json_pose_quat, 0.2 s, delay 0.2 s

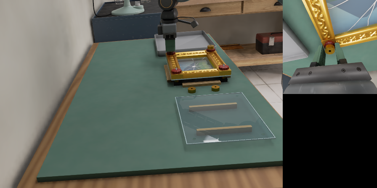R 625 -24 92, 0 0 -100, -19 98 0, 31. Base. Camera 362 1163 448, 30 -86 -42, -95 -29 -8
{"arm": {"position": [0.625, -0.024, 0.092], "rotation": [0.001, -0.098, 0.995, -0.001], "gripper": 0.031}, "base": [0.000, 0.000, 0.000]}

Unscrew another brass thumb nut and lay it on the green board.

{"arm": {"rotation": [0.001, -0.104, 0.995, -0.001], "gripper": 0.000}}
